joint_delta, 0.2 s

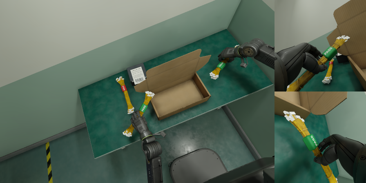R joints 85 54 -90 74 91 -53 -26, 628 -339 111, 4 -22 -97, 75 65 -12, 27, tips 11 19 104, 19 60 106, 4 57 106, -11 51 102, -23 53 91. L joints -8 24 -1 133 -7 -44 49, 510 252 143, 73 -14 -66, -67 -31 -67, 27, tips 14 -20 104, 17 -62 105, 3 -56 105, -11 -53 102, -23 -55 92. Torso joints 685. Base. Camera 258 233 1002, 41 -1 -91, -35 -93 -14

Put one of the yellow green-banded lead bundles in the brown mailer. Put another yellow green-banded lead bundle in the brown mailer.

R504504500511500487502485t504534487i499481495m500487495r500498499l500500500 L593565402496565450452485t503470488i501519495m501511496r500501499l500500500 T502 B500500500
